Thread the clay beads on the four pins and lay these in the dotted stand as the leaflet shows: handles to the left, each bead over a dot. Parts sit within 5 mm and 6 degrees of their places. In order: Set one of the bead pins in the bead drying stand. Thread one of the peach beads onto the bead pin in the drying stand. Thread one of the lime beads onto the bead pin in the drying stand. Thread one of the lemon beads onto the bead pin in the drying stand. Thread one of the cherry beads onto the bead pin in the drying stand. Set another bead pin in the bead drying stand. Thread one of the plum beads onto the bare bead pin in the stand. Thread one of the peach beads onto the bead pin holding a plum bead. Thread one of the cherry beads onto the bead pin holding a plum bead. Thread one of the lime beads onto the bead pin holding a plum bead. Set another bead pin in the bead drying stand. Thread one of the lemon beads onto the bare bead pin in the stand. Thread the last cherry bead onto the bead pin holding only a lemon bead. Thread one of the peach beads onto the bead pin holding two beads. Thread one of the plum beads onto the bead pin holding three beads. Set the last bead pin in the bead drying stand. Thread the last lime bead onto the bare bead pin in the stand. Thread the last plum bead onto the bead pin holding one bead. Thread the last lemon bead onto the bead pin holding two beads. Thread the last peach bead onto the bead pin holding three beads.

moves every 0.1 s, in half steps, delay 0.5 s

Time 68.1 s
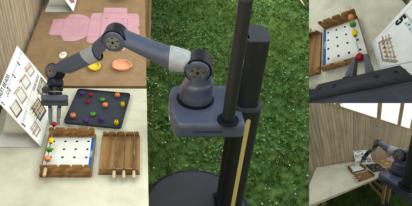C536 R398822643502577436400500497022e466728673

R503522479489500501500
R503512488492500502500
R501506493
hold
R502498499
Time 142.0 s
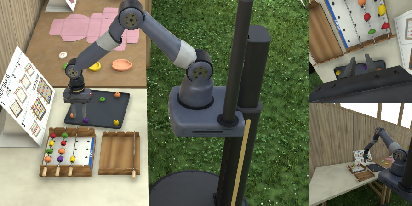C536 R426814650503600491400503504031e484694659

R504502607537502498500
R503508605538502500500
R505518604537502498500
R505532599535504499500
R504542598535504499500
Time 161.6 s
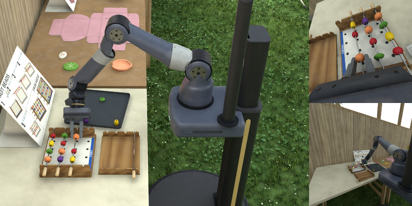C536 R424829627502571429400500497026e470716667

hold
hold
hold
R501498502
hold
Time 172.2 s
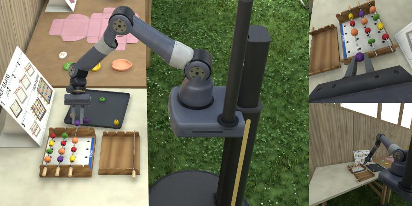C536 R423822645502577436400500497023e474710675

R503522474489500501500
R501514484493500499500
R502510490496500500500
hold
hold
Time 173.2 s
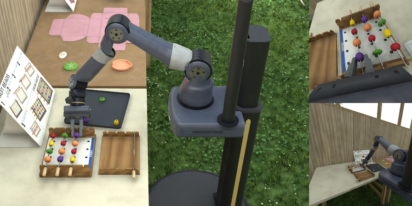C536 R424828632502571430400500497023e470716670

hold
R502498499500500500514
R502498499500500500508
hold
hold
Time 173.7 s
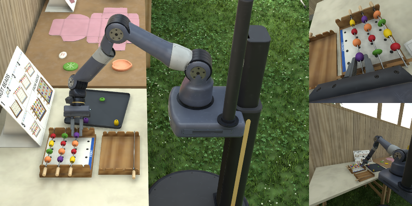C536 R424828632502571430400500497023e470716670

R501494502
R503470501
R508446498505500502500
R528442480514500502500
R554452459522500500500
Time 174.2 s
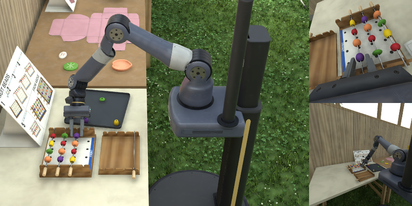C536 R424828632502571430400500497031e470716670

R574472445527500501500
R582492439529500500500
R584500435529498500500
R584500435529498500500
R585500437529500501500
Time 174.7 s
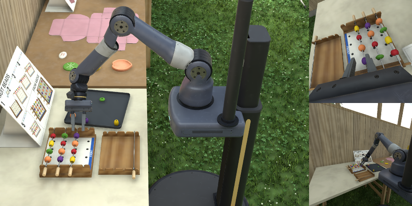C536 R428818629502576435400500497031e475706667

R585500437529500501500
R585498437529500500500
R584498435529500500500
R583500436527500501500
R583506438527500501500
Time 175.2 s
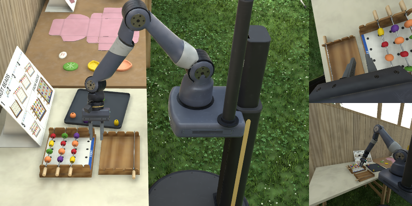C536 R450817612501591458400500497031e488690649

R578520441524500500500
R568536448521500499500
R551544462515502499500
R533540476509502500500
R517524490
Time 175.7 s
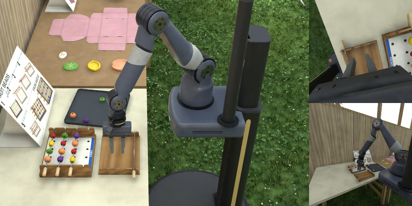C536 R473817594500599485400500497031e504684629

hold
R501498502
hold
R501502502500500500496
R501514502
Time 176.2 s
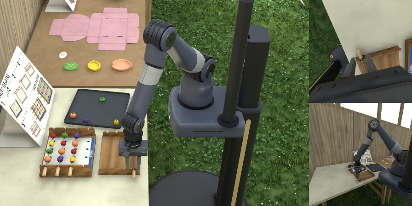C536 R488827582500600501400500497031e510691612

R501528502
R501534502
R501534502
R501530502
R501526502
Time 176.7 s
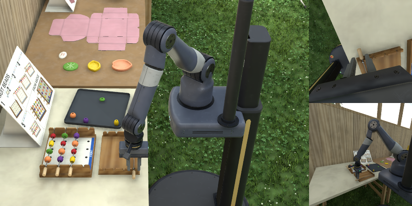C536 R488828582500600500400500497027e510692610

R501514502
hold
hold
R501498502498500501473
hold
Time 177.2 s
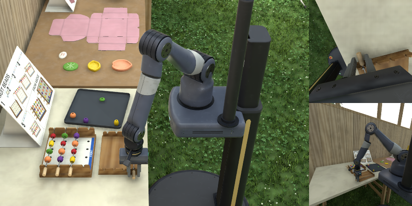C536 R488837582500600501400500497027e507698606

hold
hold
hold
hold
R501498502
R501486502
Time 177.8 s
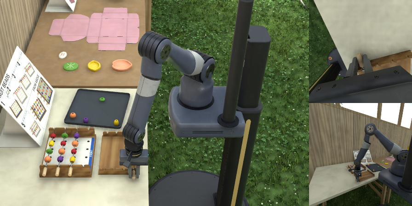C536 R488838582500600500400500497014e506699606

R501470502
R501454502
R501442502
R494428501
R480422501
R450446497
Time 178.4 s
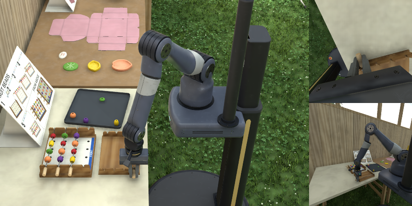C536 R488836582500600500400500497013e506699606

R418470495
R402488494
R400494495
R400498495
R400498495
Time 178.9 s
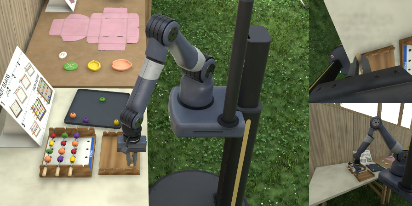C536 R484818582500600499400499497013e512687614

R402504494
R409510495
R430520498500500500500
R455526499
R479516499
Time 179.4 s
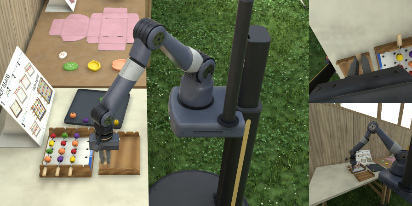C536 R457816580500600500400500497013e501693617

R496504500
hold
hold
R503514501
R504530503
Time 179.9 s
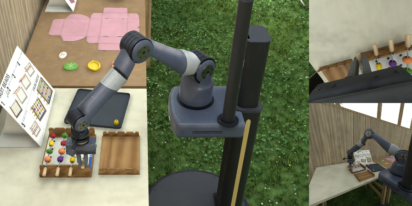C536 R438821579501600500400501497013e490706617

R503532501
R501524502
R501518502
R501514502
R503508501
